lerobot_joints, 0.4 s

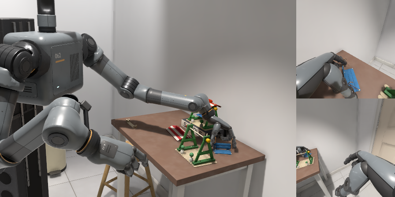R joints -7 23 23 132 61 -85 25, 469 -300 192, 5 64 -77, 100 -8 0, 50, tips 17 1 124, 28 92 125, 6 44 75, -13 40 67. L joints 35 29 -22 64 38 -47 42, 741 258 32, 11 -44 -89, -95 -31 4, 61, tips 17 6 124, 28 -99 126, 6 -44 75, -13 -40 66. Torso joints 657. Base. Camera 666 -935 579, -22 93 -29, 97 24 5
{"right_j1.pos": -7.4, "right_j2.pos": 22.6, "right_j3.pos": 22.6, "right_j4.pos": 131.7, "right_j5.pos": 61.0, "right_j6.pos": -84.7, "right_j7.pos": 25.2, "right_grip.pos": 52, "right_thumb_x.pos": 16.9, "right_thumb_y.pos": 1.4, "right_thumb_z.pos": 123.8, "right_index_x.pos": 27.7, "right_index_y.pos": 91.9, "right_index_z.pos": 125.2, "right_middle_x.pos": 5.6, "right_middle_y.pos": 43.7, "right_middle_z.pos": 74.9, "right_ring_x.pos": -13.1, "right_ring_y.pos": 40.2, "right_ring_z.pos": 66.7, "left_j1.pos": 34.6, "left_j2.pos": 28.9, "left_j3.pos": -21.8, "left_j4.pos": 64.1, "left_j5.pos": 38.3, "left_j6.pos": -46.8, "left_j7.pos": 41.8, "left_grip.pos": 64, "left_thumb_x.pos": 16.8, "left_thumb_y.pos": 6.3, "left_thumb_z.pos": 123.9, "left_index_x.pos": 28.3, "left_index_y.pos": -98.5, "left_index_z.pos": 125.5, "left_middle_x.pos": 5.6, "left_middle_y.pos": -43.8, "left_middle_z.pos": 75.1, "left_ring_x.pos": -13.1, "left_ring_y.pos": -40.3, "left_ring_z.pos": 66.5, "t1.pos": 656.9, "forward.pos": 0.0, "left.pos": 0.0, "turn_left.pos": 0.0}

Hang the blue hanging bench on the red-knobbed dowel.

{"right_j1.pos": -7.4, "right_j2.pos": 22.6, "right_j3.pos": 22.6, "right_j4.pos": 131.7, "right_j5.pos": 61.1, "right_j6.pos": -84.7, "right_j7.pos": 25.2, "right_grip.pos": 52, "right_thumb_x.pos": 17.1, "right_thumb_y.pos": 1.4, "right_thumb_z.pos": 123.0, "right_index_x.pos": 27.6, "right_index_y.pos": 92.4, "right_index_z.pos": 125.6, "right_middle_x.pos": 5.6, "right_middle_y.pos": 43.7, "right_middle_z.pos": 75.0, "right_ring_x.pos": -13.2, "right_ring_y.pos": 40.2, "right_ring_z.pos": 66.8, "left_j1.pos": 34.5, "left_j2.pos": 28.6, "left_j3.pos": -21.9, "left_j4.pos": 63.7, "left_j5.pos": 38.1, "left_j6.pos": -46.4, "left_j7.pos": 41.8, "left_grip.pos": 58, "left_thumb_x.pos": 16.8, "left_thumb_y.pos": 1.3, "left_thumb_z.pos": 123.9, "left_index_x.pos": 28.3, "left_index_y.pos": -94.5, "left_index_z.pos": 125.6, "left_middle_x.pos": 5.6, "left_middle_y.pos": -43.8, "left_middle_z.pos": 74.5, "left_ring_x.pos": -13.1, "left_ring_y.pos": -40.2, "left_ring_z.pos": 66.6, "t1.pos": 656.9, "forward.pos": 0.0, "left.pos": 0.0, "turn_left.pos": 0.0}
